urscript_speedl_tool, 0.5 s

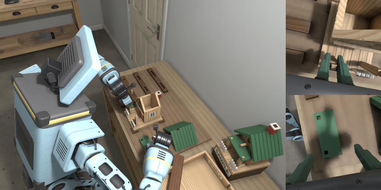R 61 989 523, -14 94 31, 91 -1 42, 90. L -77 970 818, 32 94 14, 41 0 -91, 15. Base. Camera 1923, 0 73 68, 100 0 0

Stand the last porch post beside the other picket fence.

speedl(in_tool([0.000, 0.000, 0.000, 0.00, 0.00, 0.00]), a=5) # right
rq_move(47) # right
speedl(in_tool([-0.007, 0.001, 0.017, 0.00, 0.00, 0.00]), a=5) # left
rq_move(255) # left
set_base([0.000, 0.000, 0.000])
